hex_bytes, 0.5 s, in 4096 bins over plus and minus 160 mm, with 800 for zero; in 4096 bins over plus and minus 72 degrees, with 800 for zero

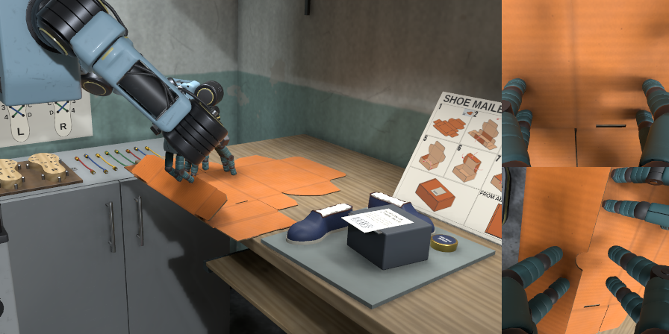R -142 440 1332, 24 92 30, 58 -38 72, 44, tips 19 -30 131, 19 30 131, -19 30 131, -19 -25 129. L -107 491 1467, 0 100 0, -83 0 -56, 112, tips 19 65 132, 19 -67 131, -19 -67 131, -19 65 132. Base. Camera 1376, 0 31 95, 100 -1 0

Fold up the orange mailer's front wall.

8AE69F5466CB8027FF9BA8008008008008008008008008008007D18177FD7F58078008008000007FA81080380080C803800800800800811802800800800
